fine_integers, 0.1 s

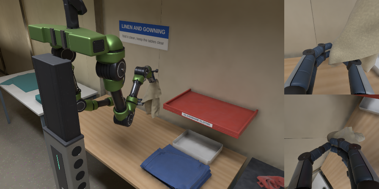R 648 -68 499, 68 0 -73, -63 -50 -59, 0, tips 0 -9 142, 12 4 144, -12 2 144. L 651 40 265, 95 -25 -20, -26 -97 -1, 0, tips 0 8 146, 12 -7 147, -12 -4 147. Base. Camera -600 -1007 1107, 69 58 -43, 65 -76 1
64838,-6770,49907,-22731,13145,-8942,0,0,-938,14201,1152,360,14415,-1151,211,14393,65111,4048,26455,23059,-3131,18769,0,0,803,14650,1151,-679,14745,-1152,-445,14741,0,0,0

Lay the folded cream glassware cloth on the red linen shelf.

66265,-6448,49320,-22910,13063,-8888,0,0,981,13142,1151,-1151,13586,-1152,-1298,13536,65214,6470,27339,23403,-3272,18483,52,0,-2312,12649,1152,1728,13391,-1151,1954,13342,-9,-2,0
